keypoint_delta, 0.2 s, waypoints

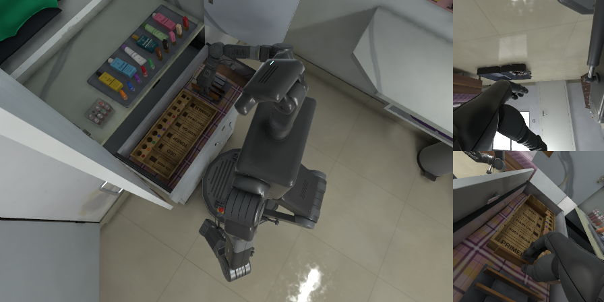R -19 1168 693, -3 100 -9, -53 -9 -85, 0, tips 14 40 125, 24 55 126, 6 56 125, -10 41 58, -21 39 53. L 209 1269 -77, 93 -34 -11, -22 -80 57, 96, tips 15 12 123, 21 -106 124, 4 -106 125, -13 -107 122, -28 -104 102. Base. Camera 1815, 7 95 29, 100 -7 0

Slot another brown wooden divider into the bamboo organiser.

R475500456496499492500499500t502513496i498493498m500494497r499501499l500501499 L500500500
